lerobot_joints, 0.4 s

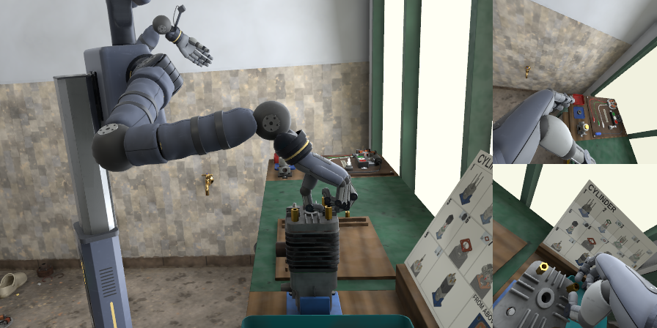R joints -59 47 73 99 70 -62 1, 236 -706 247, -1 0 -100, 83 -55 -1, 10, tips 18 29 106, 17 65 108, 7 43 74, -10 40 65, -22 39 57. L joints 41 80 1 126 73 -91 122, 478 371 555, 64 -54 -54, -44 -84 32, 96, tips 15 12 123, 21 -106 124, 4 -106 125, -13 -107 122, -28 -104 102. Torso joints 862. Base. Camera -273 -1347 576, 45 86 -26, 88 -48 -7
{"right_j1.pos": -59.4, "right_j2.pos": 47.4, "right_j3.pos": 72.7, "right_j4.pos": 98.7, "right_j5.pos": 69.8, "right_j6.pos": -62.2, "right_j7.pos": 1.4, "right_grip.pos": 10, "right_thumb_x.pos": 17.6, "right_thumb_y.pos": 29.5, "right_thumb_z.pos": 106.0, "right_index_x.pos": 17.4, "right_index_y.pos": 65.0, "right_index_z.pos": 108.2, "right_middle_x.pos": 6.6, "right_middle_y.pos": 43.0, "right_middle_z.pos": 73.6, "right_ring_x.pos": -9.7, "right_ring_y.pos": 40.0, "right_ring_z.pos": 64.6, "right_little_x.pos": -21.9, "right_little_y.pos": 39.3, "right_little_z.pos": 57.2, "left_j1.pos": 41.4, "left_j2.pos": 79.6, "left_j3.pos": 1.2, "left_j4.pos": 125.5, "left_j5.pos": 73.3, "left_j6.pos": -91.3, "left_j7.pos": 122.4, "left_grip.pos": 100, "left_thumb_x.pos": 15.0, "left_thumb_y.pos": 12.0, "left_thumb_z.pos": 123.1, "left_index_x.pos": 21.1, "left_index_y.pos": -105.6, "left_index_z.pos": 124.2, "left_middle_x.pos": 3.9, "left_middle_y.pos": -106.2, "left_middle_z.pos": 125.3, "left_ring_x.pos": -12.6, "left_ring_y.pos": -106.9, "left_ring_z.pos": 121.5, "left_little_x.pos": -28.2, "left_little_y.pos": -104.4, "left_little_z.pos": 102.2, "t1.pos": 862.5, "forward.pos": 0.0, "left.pos": 0.0, "turn_left.pos": 0.0}

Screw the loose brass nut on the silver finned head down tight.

{"right_j1.pos": -45.3, "right_j2.pos": 54.1, "right_j3.pos": 71.4, "right_j4.pos": 77.5, "right_j5.pos": 92.2, "right_j6.pos": -82.3, "right_j7.pos": -56.9, "right_grip.pos": 10, "right_thumb_x.pos": 17.8, "right_thumb_y.pos": 29.4, "right_thumb_z.pos": 106.0, "right_index_x.pos": 17.8, "right_index_y.pos": 64.2, "right_index_z.pos": 107.9, "right_middle_x.pos": 6.6, "right_middle_y.pos": 43.4, "right_middle_z.pos": 73.2, "right_ring_x.pos": -9.7, "right_ring_y.pos": 39.9, "right_ring_z.pos": 65.7, "right_little_x.pos": -20.8, "right_little_y.pos": 39.3, "right_little_z.pos": 58.8, "left_j1.pos": 41.2, "left_j2.pos": 79.6, "left_j3.pos": 1.3, "left_j4.pos": 125.5, "left_j5.pos": 73.2, "left_j6.pos": -91.2, "left_j7.pos": 122.4, "left_grip.pos": 100, "left_thumb_x.pos": 15.0, "left_thumb_y.pos": 12.0, "left_thumb_z.pos": 123.1, "left_index_x.pos": 21.1, "left_index_y.pos": -105.6, "left_index_z.pos": 124.2, "left_middle_x.pos": 3.9, "left_middle_y.pos": -106.2, "left_middle_z.pos": 125.3, "left_ring_x.pos": -12.6, "left_ring_y.pos": -106.9, "left_ring_z.pos": 121.5, "left_little_x.pos": -28.2, "left_little_y.pos": -104.4, "left_little_z.pos": 102.2, "t1.pos": 863.0, "forward.pos": 0.0, "left.pos": 0.0, "turn_left.pos": 0.0}
